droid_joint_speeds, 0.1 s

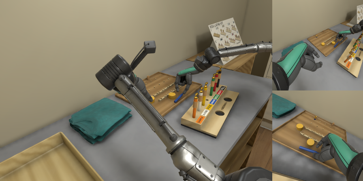R joints 135 26 -108 82 91 -50 61, 696 2 42, -3 31 -95, 100 8 -1, 11, tips 15 29 125, 15 65 126, 6 43 74, -10 41 66, -21 39 59. L joints 132 64 -81 66 126 -85 2, 610 336 193, -19 -54 -82, -94 35 -1, 8, tips 16 -30 124, 15 -63 125, 6 -43 74, -10 -40 66, -22 -39 59. Torso joints 71. Base. Camera 257 687 489, 66 -57 -48, -68 -73 -7

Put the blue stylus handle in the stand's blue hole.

[0.14, -0.03, -0.14, -0.09, 0.39, 0.18, -0.49, 0.89, 0.000, 0.000, 0.000, 0.000, 0.000, 0.000, 0.000, 0.000, 0.000, 0.000, 0.000, 0.000, 0.000, 0.000, 0.000, 0.10, -0.01, 0.03, -0.03, -0.01, -0.07, 0.04, 0.91, 0.000, 0.000, 0.000, 0.000, 0.000, 0.000, 0.000, 0.000, 0.000, 0.000, 0.000, 0.000, 0.000, 0.000, 0.000, -0.025, 0.000, 0.000, 0.00]
